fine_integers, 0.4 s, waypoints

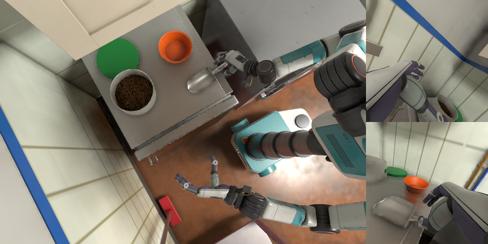R 147 -477 81, 43 -21 -88, 9 -96 27, 35, tips 15 23 122, 24 72 123, 6 73 123, -8 31 78, -18 32 70. L 470 -167 317, 0 -96 -26, -99 3 -13, 93, tips 20 20 118, 24 -117 111, 5 -107 122, -13 -105 120, -28 -102 98. Camera 478 -232 1207, -6 -10 -99, -87 50 0
14650,-47656,8052,28167,2192,6136,3455,1495,2289,12180,2357,7226,12277,609,7261,12290,-828,3109,7831,-1780,3194,6999,47027,-16741,31705,13252,-15106,11552,9310,1981,2043,11768,2392,-11748,11140,522,-10676,12161,-1250,-10483,11992,-2836,-10152,9841

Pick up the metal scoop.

15749,-48150,2925,28170,2077,6121,3455,1508,2269,12182,2378,7203,12296,607,7307,12318,-837,3132,7728,-1738,3211,7029,47033,-16746,31673,13256,-15104,11549,9310,1986,2048,11765,2399,-11752,11137,494,-10674,12118,-1254,-10491,12051,-2837,-10150,9842
